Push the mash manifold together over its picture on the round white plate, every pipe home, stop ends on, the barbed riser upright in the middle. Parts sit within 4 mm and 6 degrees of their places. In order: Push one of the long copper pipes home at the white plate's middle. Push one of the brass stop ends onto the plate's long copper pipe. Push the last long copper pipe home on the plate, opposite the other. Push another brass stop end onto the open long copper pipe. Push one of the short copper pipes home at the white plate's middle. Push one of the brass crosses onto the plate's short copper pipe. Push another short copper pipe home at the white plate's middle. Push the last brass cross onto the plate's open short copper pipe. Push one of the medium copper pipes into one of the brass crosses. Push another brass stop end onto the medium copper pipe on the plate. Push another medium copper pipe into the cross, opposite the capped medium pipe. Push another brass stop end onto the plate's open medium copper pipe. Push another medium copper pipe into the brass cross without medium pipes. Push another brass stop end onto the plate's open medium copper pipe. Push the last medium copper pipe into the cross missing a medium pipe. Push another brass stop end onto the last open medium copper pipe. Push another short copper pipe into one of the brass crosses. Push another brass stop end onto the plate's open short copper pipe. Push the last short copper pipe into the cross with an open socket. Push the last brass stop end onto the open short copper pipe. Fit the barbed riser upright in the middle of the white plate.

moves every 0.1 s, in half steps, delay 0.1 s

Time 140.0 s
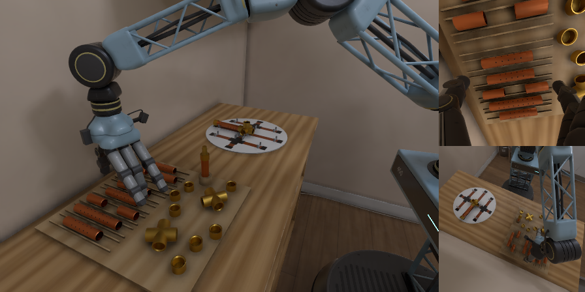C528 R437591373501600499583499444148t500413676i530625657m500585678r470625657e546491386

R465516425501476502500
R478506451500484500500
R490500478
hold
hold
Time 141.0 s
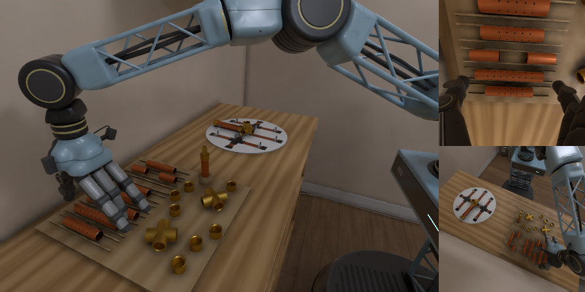C528 R430595359501600500591500458148t500413676i530625657m500585678r470625657e541499380

R497532505498502501500t500502500m500499500
R500526500t500505500m500496500
R500518500t500505500
R500508500m500496500
Rt500503500m500497500
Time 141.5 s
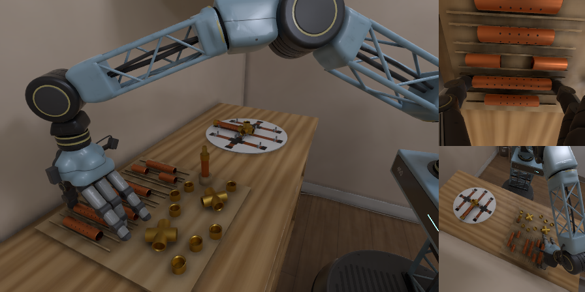C528 R430601359500600500590500457138t500418676i530625657m500580679r470625657e539502381

Rm500497500
Rt500502500m500497500
Rt500500501
Rt500507502i500495504m500488503r500497502
Rt500513503i500493506m500478503r500493506
Rt500516503i500493506m500476503r500493506
Rt500517502i500492506m500476502r500492506
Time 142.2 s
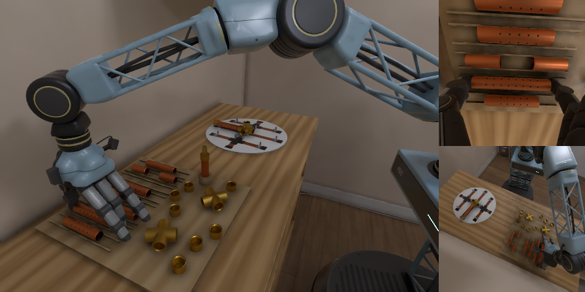C528 R430601360500600500590500457133t500420677i530621660m500576679r470622660e539501381

R500496500i500492506r500492506
R500484500i500492506r500492506
R500464500i500492505r500492505
R503438500i500492505m500475503r500492505
R503418503i500492505r500493504
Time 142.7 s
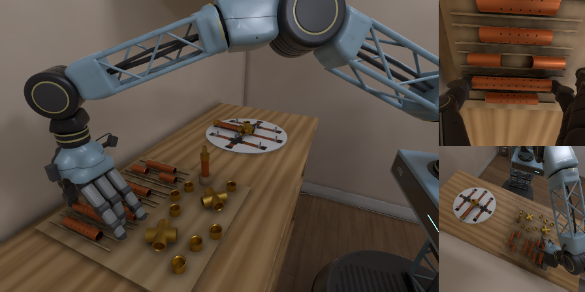C528 R430598360500600500590500457132t500421676i530610669m500577679r470610669e540500381

R512412518500506500500i500492505r500492504
R526424538500514500500
R546450566500526500500i500497502r500494503
R558472587500534500500i500499500r500494503
R568488600499538498500
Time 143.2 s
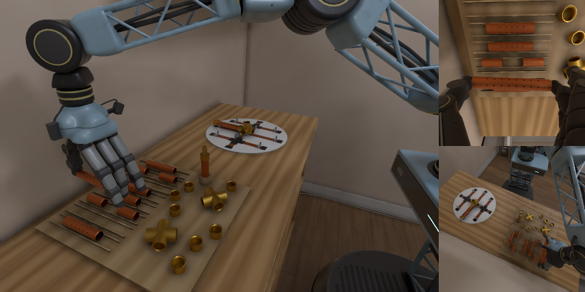C528 R436579369499600500584500446132t500421676i530600675m500577679r470599675e551484387

R569496604499540498500
R571498604499540498500t500515503i500498501
R570498603500540497500
R570498606500540497500
R569500604500540500500
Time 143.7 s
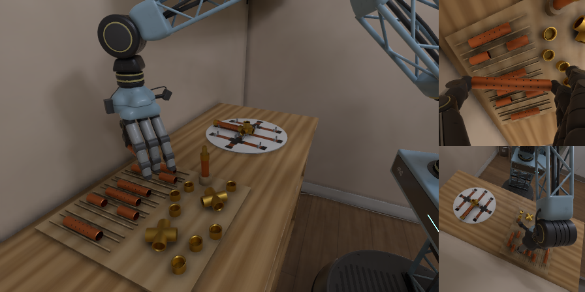C528 R454578396500600500560500420132t500421676i530598675m500576679r470595676e565470398

R570500606500540500500
R570498603500540500500
R569500604500540497500e541470519
R569500604500540497500e538474518
R569508604499540498500e535480521
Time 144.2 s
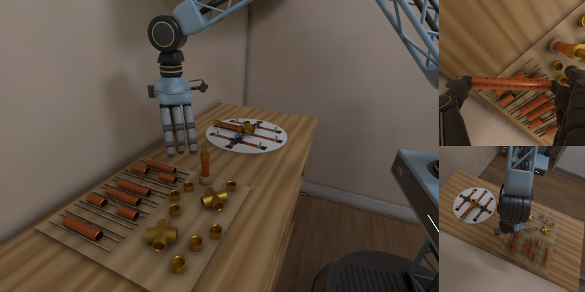C528 R471578420499600500530500405132t500421676i530597676m500576679r470595676e576462403

R568524600500538500500e529488526
R557544583502530499500
R541562560502524499500
R520574535
R508572514500504500500
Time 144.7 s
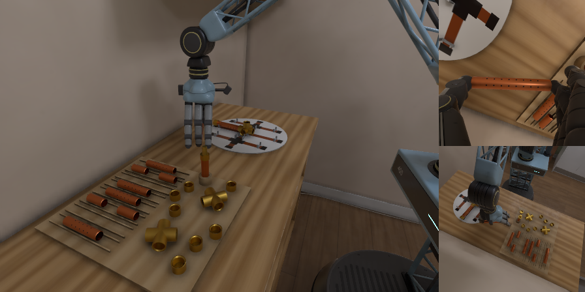C528 R486587443499600499500499400132t500421676i530597676m500576679r470595676e581460410

R501554502
R499534498
R500516500
hold
hold
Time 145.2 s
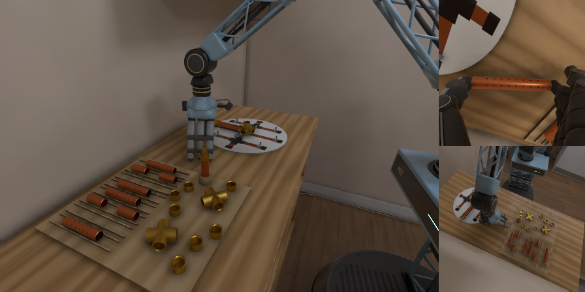C528 R487600445500600499498499400132t500421676i530597676m500576679r470595676e577465413

hold
R499502498
R499508498
R499514498500502500500
R502516499499502498500
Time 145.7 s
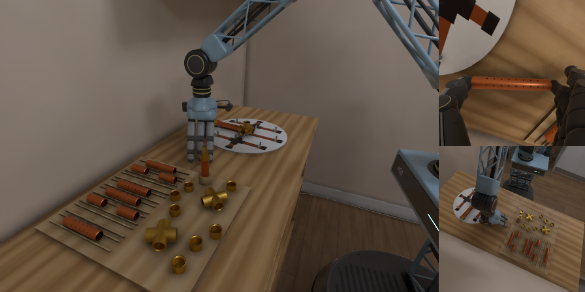C528 R487600445499600499498499400132t500421676i530597676m500576679r470595676e577465413

R502512499
R500508500t500512502i500499500m500482502
R500504500t500504501i500499500m500494501
Rt500499500i500501500m500501500
R500500500i500501500
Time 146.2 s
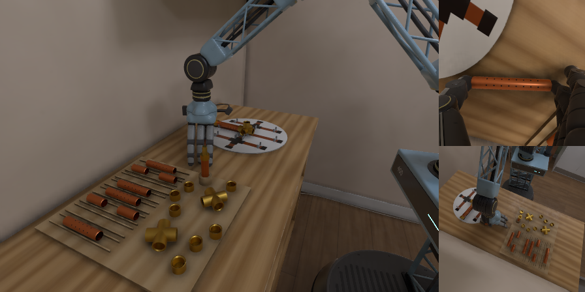C528 R487603444500600499497499400133t500421676i530596676m500577679r470595676e575466414

Rt500499500
Rt500499500m500500501
Rt500497501m500502501
Rt500494501i500509495m500507500r500510495
Rt500494500i500515491r500517491
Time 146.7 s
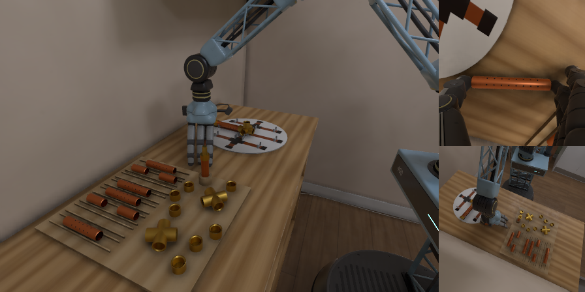C528 R487603444500600499498499400140t500417676i530597676m500580679r470595676e575466414

R500496500i500516490m500505499r500517490
R500490500500502500500i500515490r500516489
R500484500500512500500i500513490r500512491
R500482500500522500500t500501500i500511491m500499500r500512490
R500486500500536500500t500504500m500496500
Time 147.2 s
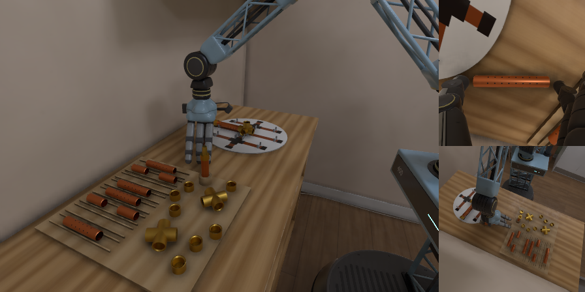C528 R487601444500600499492499400151t500412676i530620661m500586678r470619662e576466413

R501492502500546500500t500508500m500492500
R502498499500544500500t500510500m500490500
R502500499500538500500t500510499m500490499
R500500500500534500500t500508499m500490499
R500500503500534500500t500506499m500490499
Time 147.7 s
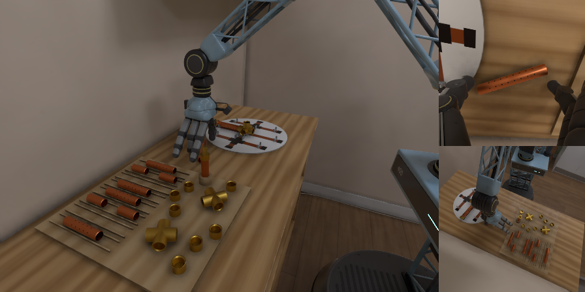C528 R487600444499600499457499410126t500423676i530623658m500573678r470624657e575464409

R500500500500534500500t500506500m500489500
R500500500500534500500t500507500m500489500
R500498500500534500500t500508500m500488500
R500500500500536500500t500509500m500488500
R500500500500536500500t500509500m500488500
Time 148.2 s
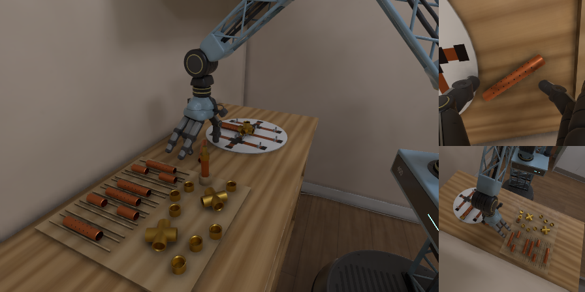C528 R487599445499600499431499427101t500432676i530623658m500557678r470625657e574464406

R500500500500534500500t500509500m500488500e491502479
R499500498500534500500t500509500m500488500
R500500500502534499500t500509500m500488500
R501498502500536500500t500509500m500488500
R500498500500536500500t500509500m500488500
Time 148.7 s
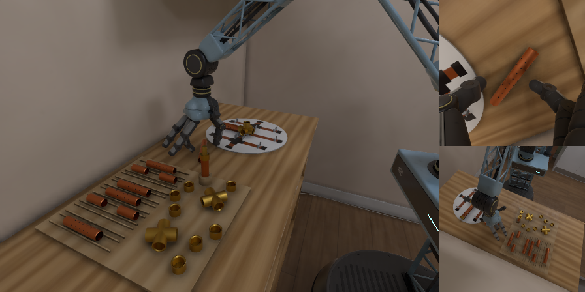C528 R487600445499600500412499453071t500444676i530623658m500539678r470625657e572465401

R500498500500534500500t500510500m500489500
R499500498500534500500t500511500m500496500
R501500502500534500500t500512500m500496500
R500500500500534500500t500512500
R500502500500532500500t500512500
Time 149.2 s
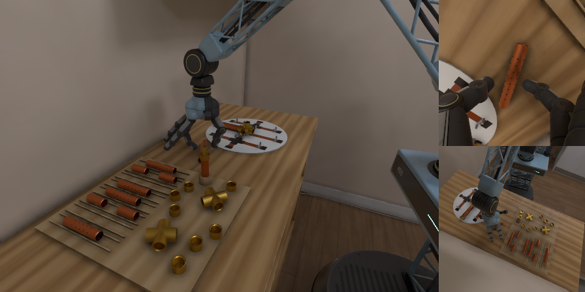C528 R487599445499600500402499483046t500458676i530623658m500528678r470625657e571465398

R500504500500530500500t500508500m500500501
R500510500500520500500t500503499i500500499m500493499r500499502
R500516500500512500500t500501500i500501498m500499500r500501500
R501516502t500504500
R500510500t500504499i500504497m500497499r500499501
